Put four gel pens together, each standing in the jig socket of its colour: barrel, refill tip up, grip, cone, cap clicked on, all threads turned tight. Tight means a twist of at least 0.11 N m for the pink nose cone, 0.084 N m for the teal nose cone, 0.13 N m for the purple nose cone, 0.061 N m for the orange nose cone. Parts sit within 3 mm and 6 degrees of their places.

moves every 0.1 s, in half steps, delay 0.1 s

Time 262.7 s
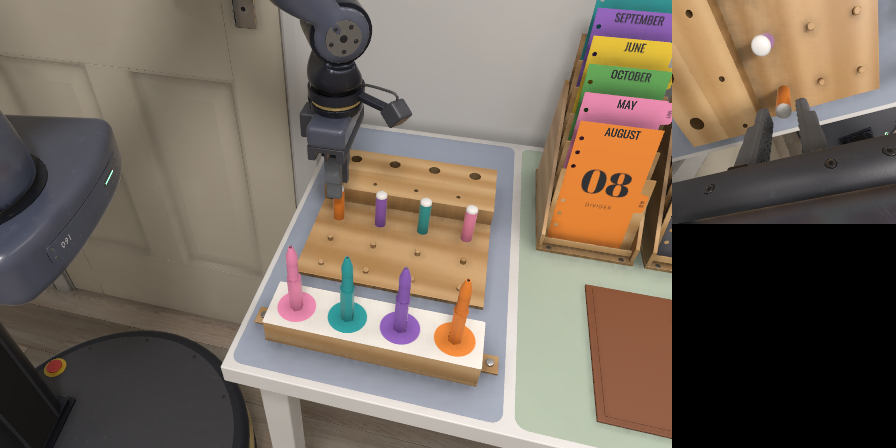C543 R498622402500600500473500404027e455491391

R500518498
R498508498
hold
hold
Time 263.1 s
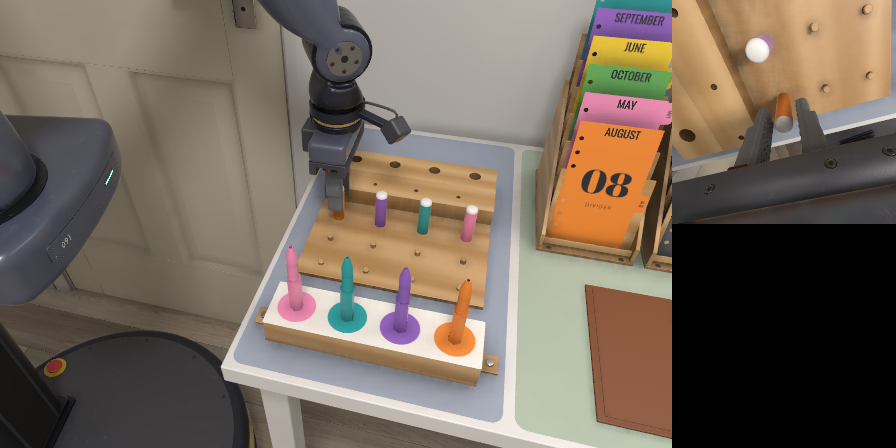C543 R499627402500600500473500404027e458494392

R498498498500500500474
hold
hold
hold
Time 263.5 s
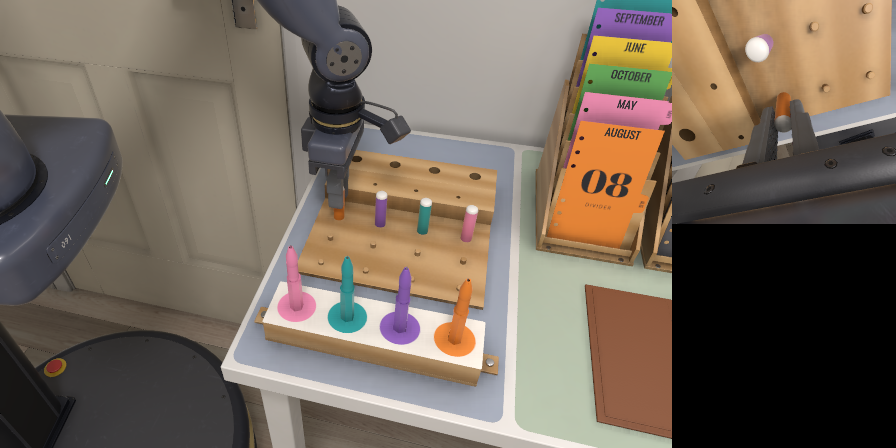C543 R498627402500600500473500404015e458494392

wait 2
R500484498
R500462498
R499436496500496500500
R503418491500490500500
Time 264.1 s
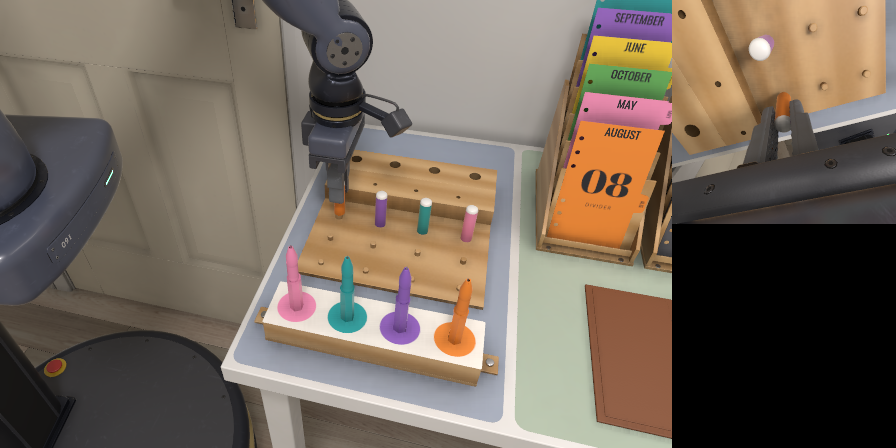C543 R499623402500600500473500404015e456492391

R510408476500484500500
R518412461500482500500
R527424443500482500500
R535440430500484502500
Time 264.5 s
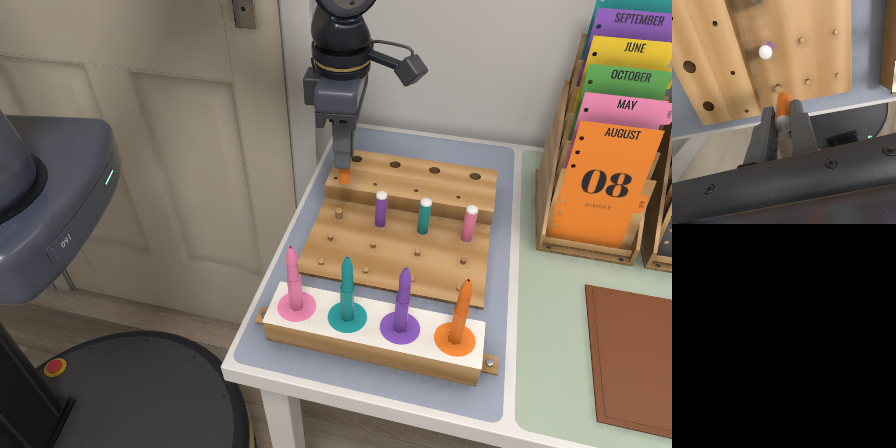C543 R501604397500600500484500401015e446482386

R542456418500482502500
R543466414498482500500
R545472412498482498500
R545474412500482498500
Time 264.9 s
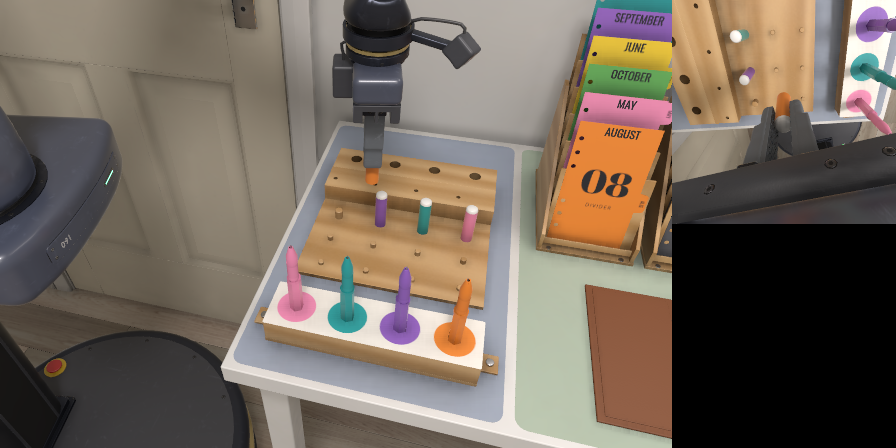C543 R510594381499600500497500400015e445481378

R544474410500482500500
R543476414498482500500
R543480416498482500500
R542484420500482498500
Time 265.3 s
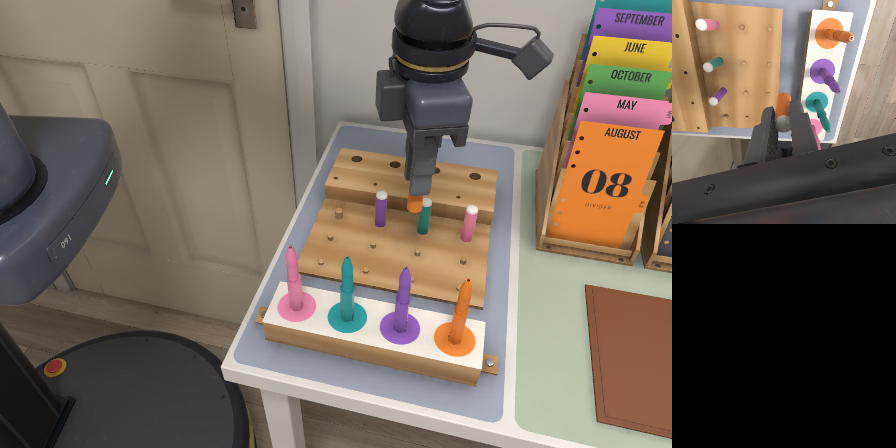C543 R521589362499600500511500401015e450484369

R535492430500482498500
R529502441500484500500
R520516458500486500500
R512526476500488498500
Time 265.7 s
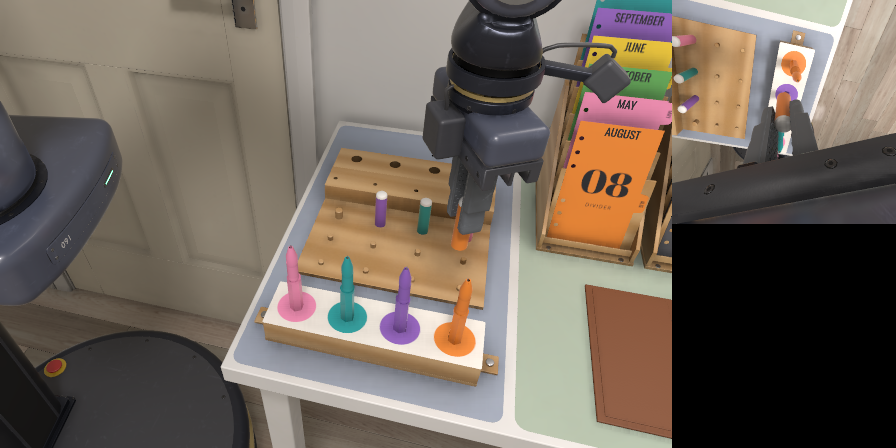C543 R529587346499600501525501403015e455490362

R504524489
R499518496500498500500
R496508501
hold
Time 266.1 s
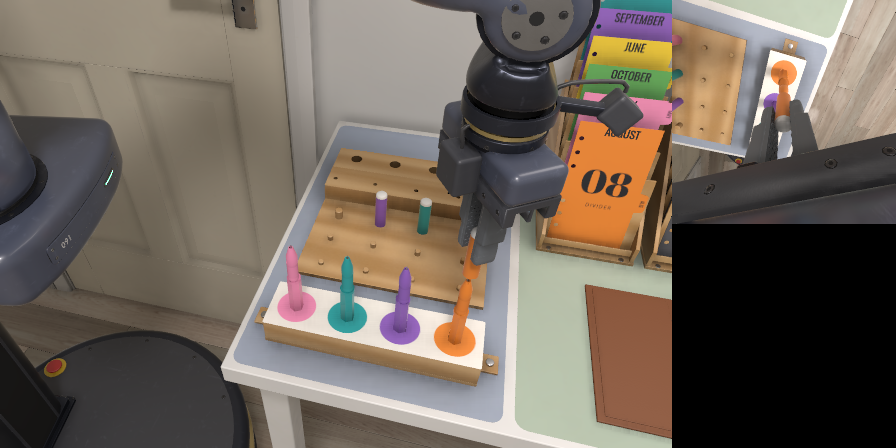C543 R531592343500600501530501405015e458494360

hold
R498498500
R498500500
R498508500
R498514500500502500500
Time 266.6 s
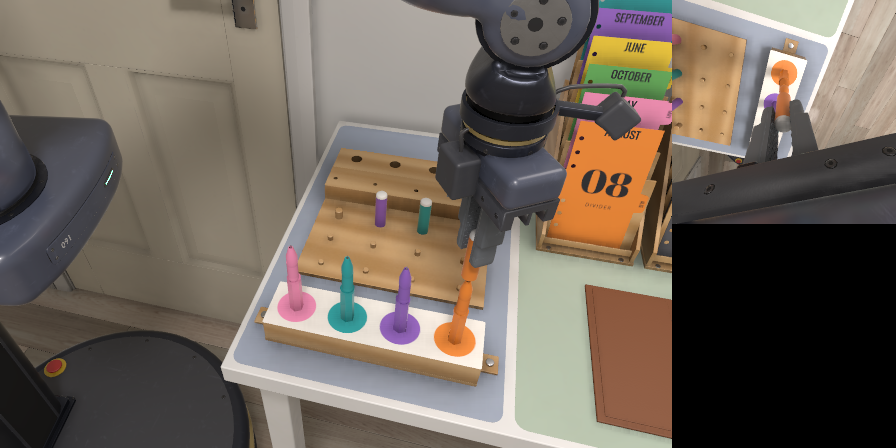C543 R531593343500600501530501405015e458494360

R498518500500516500500
R498518500500536500500
R498514500500562500500
R498510500500582498500
